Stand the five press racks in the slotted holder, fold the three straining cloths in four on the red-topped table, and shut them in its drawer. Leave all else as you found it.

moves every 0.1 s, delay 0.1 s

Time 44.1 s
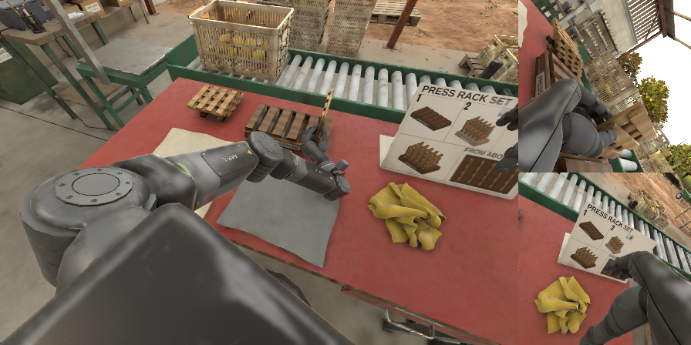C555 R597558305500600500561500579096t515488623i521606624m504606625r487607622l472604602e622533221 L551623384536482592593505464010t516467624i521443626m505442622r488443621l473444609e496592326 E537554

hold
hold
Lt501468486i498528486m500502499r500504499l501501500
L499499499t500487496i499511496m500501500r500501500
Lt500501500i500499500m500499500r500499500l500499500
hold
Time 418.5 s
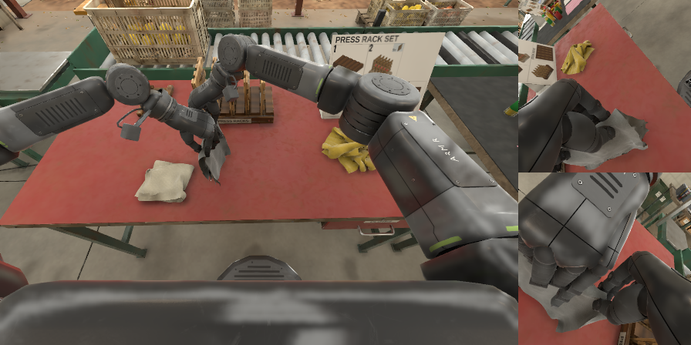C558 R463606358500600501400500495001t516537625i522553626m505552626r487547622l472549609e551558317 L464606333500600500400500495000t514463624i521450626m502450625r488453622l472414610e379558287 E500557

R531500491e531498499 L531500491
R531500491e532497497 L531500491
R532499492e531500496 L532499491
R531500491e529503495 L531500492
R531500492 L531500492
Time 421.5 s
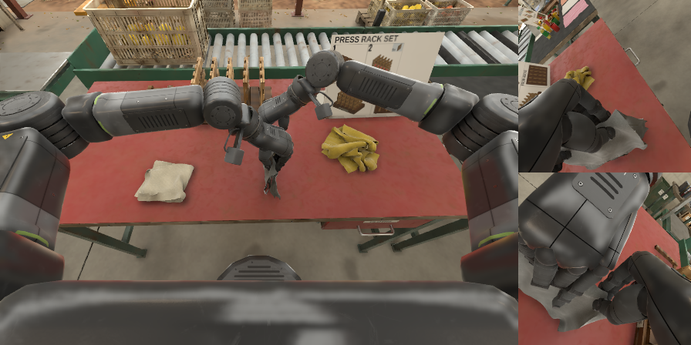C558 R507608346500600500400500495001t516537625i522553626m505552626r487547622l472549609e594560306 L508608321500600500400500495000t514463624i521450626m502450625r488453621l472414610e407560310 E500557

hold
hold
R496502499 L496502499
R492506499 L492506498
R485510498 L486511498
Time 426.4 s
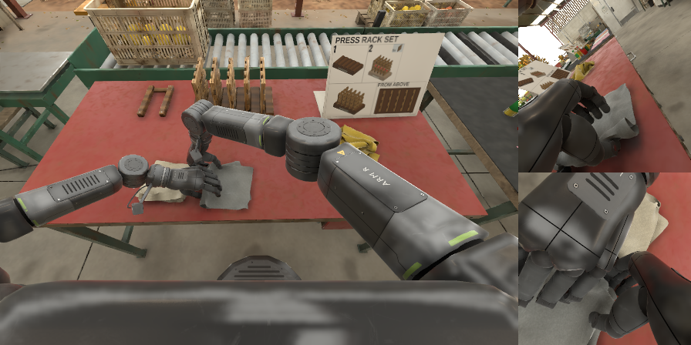C558 R458645344542591502410542496040t515519624i521574625m504574625r488573622l472575609e524572308 L459645319542590502410543495040t515481624i521425625m504427625r487428622l473424609e373580266 E500557

hold
hold
R501494499500500502500 L500495499500500502500
R501489499500500504500 L500490499500500503500
R502483499500500505500 L500483499500500505500
R502479498500499506500 L501479499500500507500
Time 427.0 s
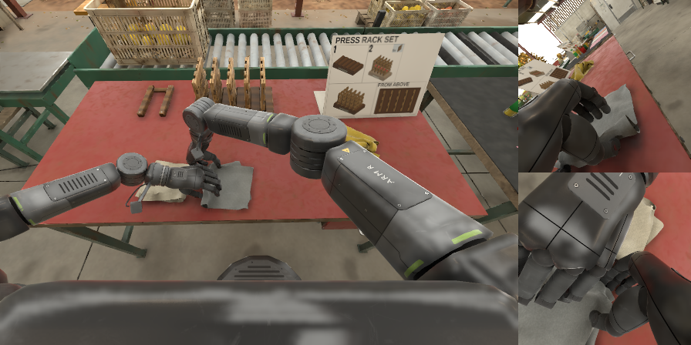C558 R458642344539592502408539496038t515520624i521573625m504573625r488574622l472576609e526572309 L459643319540592502408540495039t515480624i521426626m504427625r488426621l473424609e373579266 E500557

R503477499500500508500 L501477499500500508500
R504477500500500509500 L502477499500500508500
R505477500499500509500 L503477499499500508500
R505478500499500508500 L504478499499501509500e498484508
R505482500499500506500 L503481499500500507500e499486507
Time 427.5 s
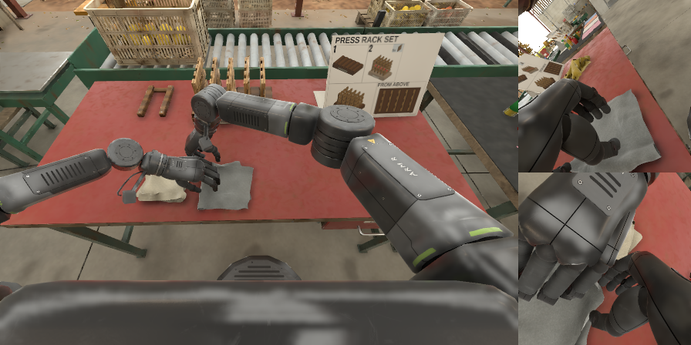C558 R458631344526597501404526495038t515520624i521573625m504573625r488574622l472576609e537570314 L459632319527596501404527495039t515480624i521426626m504427625r488426621l473424609e370571268 E500557

R504487500500500505500e511495504 L503486499500500505500
R502492500 L502492499
hold
R501499499
hold
hold
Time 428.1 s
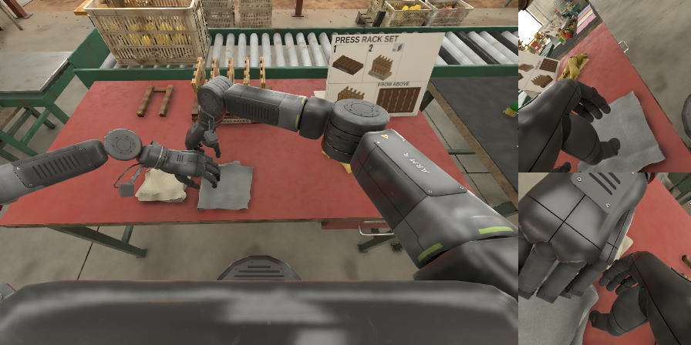C558 R459627344521598501402521495038t515520624i521573625m504573625r488574622l472576609e543568315 L459627319521598501402521495039t515480624i521426626m504427625r488426621l473424609e370567270 E500557

hold
hold
R502499499 L502499499
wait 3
R511497501500503501500t500501500r500497500l500497500 L500497500500497501500i500502499r500503500l500503500
R523495503500507503500t501508498i500496499m500498499 L499495501499493502500t500492499i500506499m500502500
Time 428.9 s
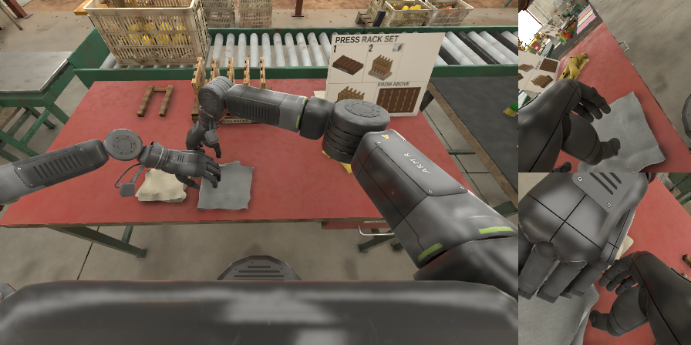C558 R459627344521598501402521495038t515520624i521573625m504573625r488574622l472576609e543568315 L459627319521598501402521495039t515480624i521426626m504427625r488426621l473424609e370567270 E500557

R538493506501512504500t500502500i500498500m500498500r500498500 L498494502499489503500t500498500i500503500r500501500
R547492506501515505500t500506499i500497499r500499500 L498493502498486504500t500494500i500502500r500501500
R551491506501517506500t501514497i500493499m500496499e559498496 L497493504498484504500t501484497i500508499m500505499
R550492506501517506500t500501500i500499500m500499500 L496493505498484504500t500499500i500501500m500501500
R548492505501517506500t500506499i500496500m500497500 L496493505499484504500t500505501i500498500
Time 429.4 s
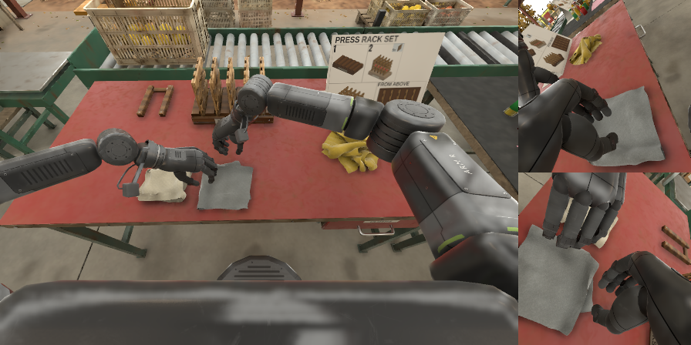C558 R480624348512599499403512519022t516532622i521567624m504570625r488571622l472573609e566568315 L457624321515599502405515473021t516468623i521434625m504431625r488429621l472427609e368564268 E500557

R544493504501516505500t499490502i500504501m500501501 L496494506499484504500
R542494504501517505500 L496495506498484504500
R540495503501517505500 L497495506498484504500
R538496502501517505500i500501500 L497494507498484505500
R535497501501517504500e532498482 L497495507498484505500
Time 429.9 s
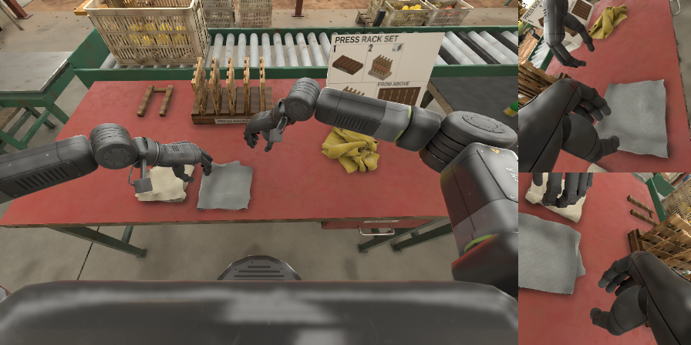C558 R501621350502600499412502548032t515524624i521570625m504570625r488571622l472573609e590569307 L454622325507600502416507447032t515477624i521430625m504430625r488429621l472427609e368562267 E500557

R533498501501517502500 L497496507498484504500
R532498500501518500500 L497496508498483504500
R531498499500518500500 L498496508499483503500
R530498499500518500500 L497497509499484502500
R529498498500518500500 L497498509500484501500
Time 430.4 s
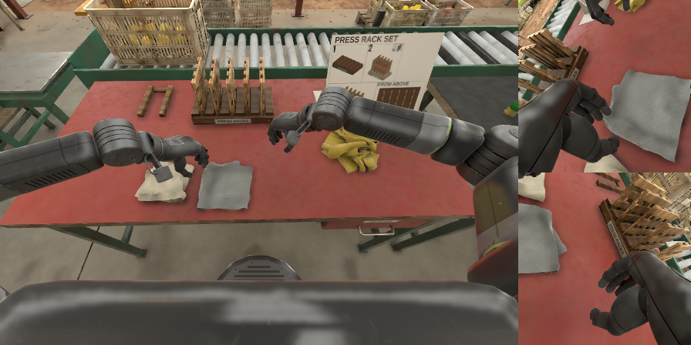C558 R517620351499600500431499572032t515523624i521570625m504570625r488571622l472573609e604568298 L452620329500600500434500425032t515477624i521430625m504430625r488429621l472427609e369563270 E500557

R528498497500517499500 L497497510500483500500e503501506
R527498497499517499500 L497497510500483500500
R526499497499518500500 L496497511500483500500
R524499496500518500500 L497498511500483500500
R523499495500518500500 L497498512501483500500
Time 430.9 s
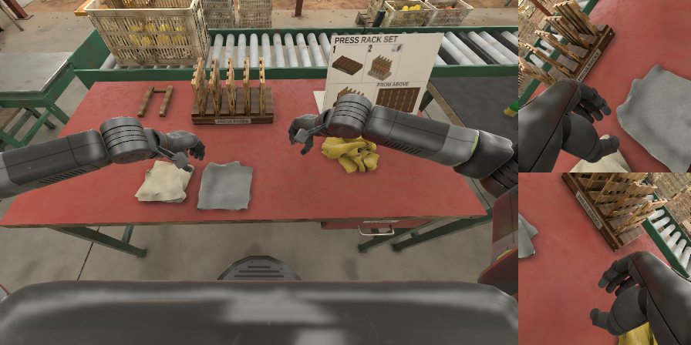C558 R531620350499600500457500590032t515523624i521570625m504570625r488571622l472573609e611569291 L450620335500600500459500409032t515477624i521430625m504430625r488429621l472427609e371565274 E500557

R521498494500518500500 L497498512501484500500
R520499493500518500500 L497498513500484501500
R518499493500517499500e505498495 L497499513500483501500
R516499493500517499500 L497499514500484500500
R512499493500514500500 L497499511500487500500
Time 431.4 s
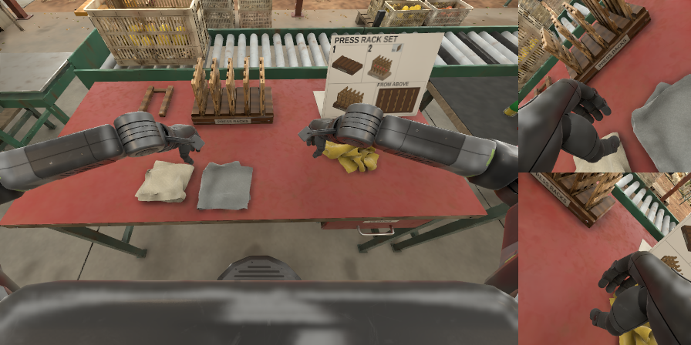C558 R541620347500600500487500599032t515523624i521570625m504570625r488571622l472573609e615569286 L448620342500600500488500401032t515477624i521430625m504430625r488429621l472427609e375568279 E500557

R508499494500510500500 L498499508500490500500
R504499496500506500500
L500499501
hold
hold
hold
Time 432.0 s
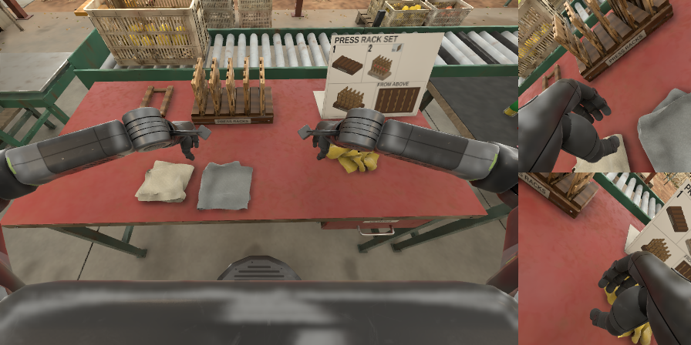C558 R544620345499600500501500600032t515523624i521570625m504570625r488571622l472573609e616569285 L448619345500600500500500400032t515477624i521430625m504430625r488429621l472427609e377570283 E500557

hold
hold
R499500499 L499499499
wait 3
B500498500
B501491500
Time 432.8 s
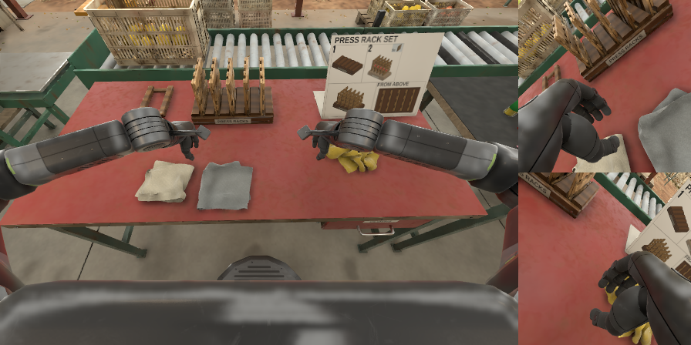C558 R544620345499600500501500600032t515523624i521570625m504570625r488571622l472573609e616570286 L447619345500600500499500400032t515477624i521430625m504430625r488429621l472427609e377569282 E500557

B502481501
B502472502
R505500500 L505498500 B503463502
B503454502
B504448502
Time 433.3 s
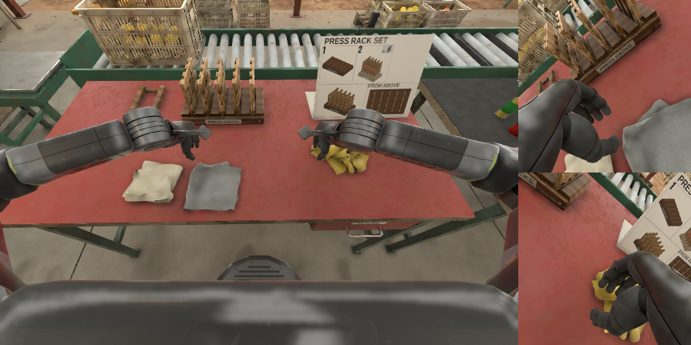C558 R544620345500600500501500600032t515523624i521570625m504570625r488571622l472573609e615570285 L448620345500600500499500400032t515477624i521430625m504430625r488429621l472427609e376570283 E500557

B505443503
B505439503
B505437503
B505437503
B505437503
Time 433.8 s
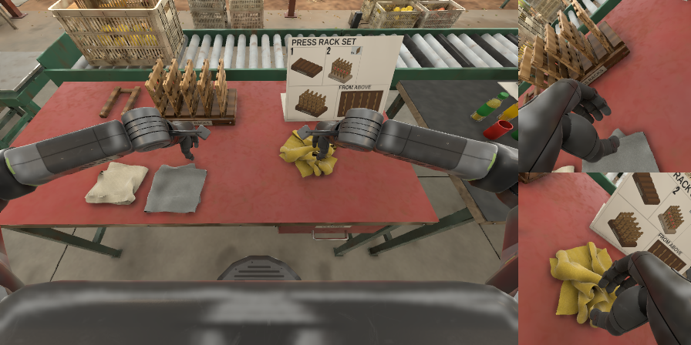C558 R544620345500600500501500600032t515523624i521570625m504570625r488571622l472573609e612570285 L447619345500600500499500400032t515477624i521430625m504430625r488429621l472427609e374569282 E500557

B505439503
B505443503
B504448503
B503454502
B503462501
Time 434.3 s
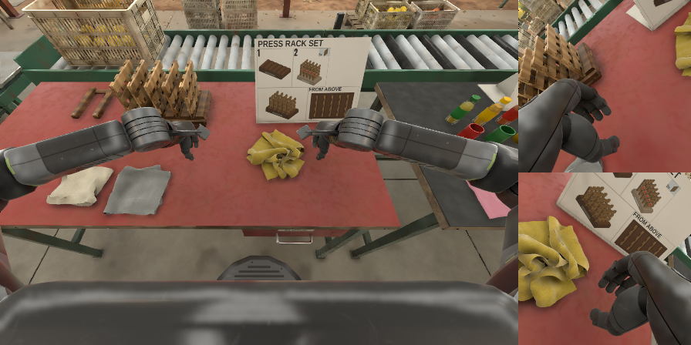C558 R543620345499600500500500600032t515523624i521570625m504570625r488571622l472573609e612570285 L447619345499600500499500400032t515477624i521430625m504430625r488429621l472427609e374569282 E500557

B503471501
B502480501
B501489501
hold
hold
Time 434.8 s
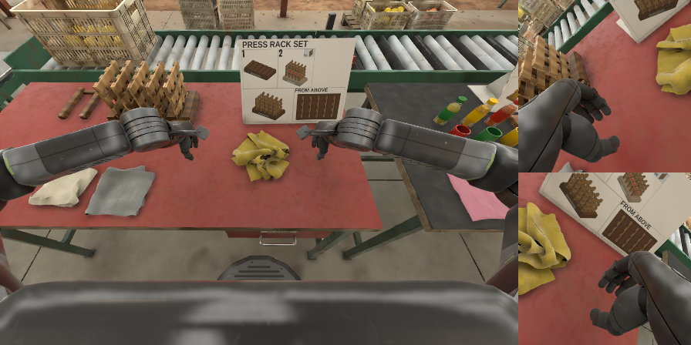C558 R543620345499600500500500600032t515523624i521570625m504570625r488571622l472573609e614570286 L446619345499600500499500400032t515477624i521430625m504430625r488429621l472427609e376569282 E500557

hold
hold
hold
hold
hold
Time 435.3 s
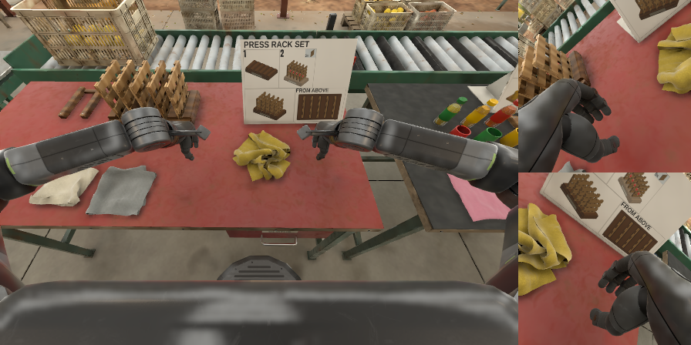C558 R543620345499600500500500600032t515523624i521570625m504570625r488571622l472573609e616570286 L447619345500600500499500400032t515477624i521430625m504430625r488429621l472427609e377569282 E500557

hold
hold
R500499499500498500500t500502500m500499500r500498500l500498500 L508499498500498500500t500498500i500499500r500502500l500502500
R501499499500495500500t501509498i500496499m500497499 L519500498500497500500t500493499i500502500m500501500
R503500499500492500500t500502500i500499500m500499500 L531502497500495500500t500498500i500501500m500502500
